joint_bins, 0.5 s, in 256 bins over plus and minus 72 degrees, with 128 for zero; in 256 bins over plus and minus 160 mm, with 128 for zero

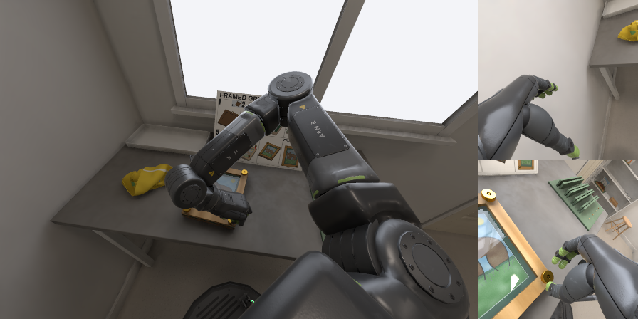R joints 108 29 -115 127 -75 100 29, 288 -186 74, 0 0 -100, -42 -91 0, 31, tips 15 24 125, 24 70 125, 6 70 125, -10 40 66, -22 40 59. L joints 59 120 -19 124 114 -74 21, 298 407 348, 0 0 -100, -100 0 0, 96, tips 15 12 123, 21 -106 124, 4 -106 125, -13 -107 122, -28 -104 102. Torso joints 232. Base. Head -36 41. Camera 108 -48 542, 55 -45 -71, -59 -81 6

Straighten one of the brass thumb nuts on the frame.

123 127 125 126 122 126 128 83 128 128 128 128 128 128 128 128 128 128 128 128 128 128 128 128 128 128 128 128 128 128 255 128 128 128 128 128 128 128 128 128 128 128 128 128 128 128 128 128 128 128 128 128
